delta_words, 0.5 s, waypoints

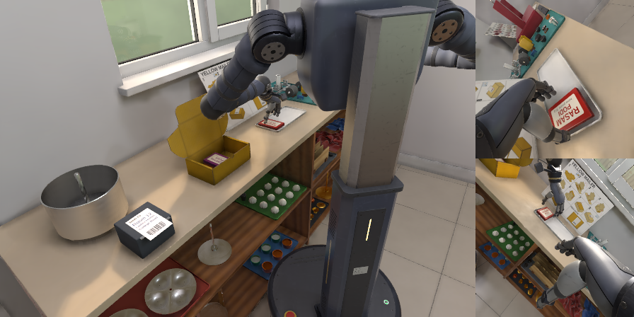R 477 511 1271, -8 100 3, -91 -9 40, 96, tips 15 -12 123, 21 106 124, 4 106 125, -12 106 122, -28 102 103. L 113 606 1345, -17 98 13, -62 0 -78, 78, tips 15 0 124, 21 -93 126, 4 -93 125, -13 -95 121, -28 -95 107. Base. Camera 1433, -4 52 85, 100 8 0

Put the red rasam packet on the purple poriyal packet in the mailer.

R right 0t500500500i500500500m500500500r500500500l500502499 L right 9 down 20 away 13 tipaway 0 open 1t500500501i500500500m500500500r500499500l500500500 B500500500
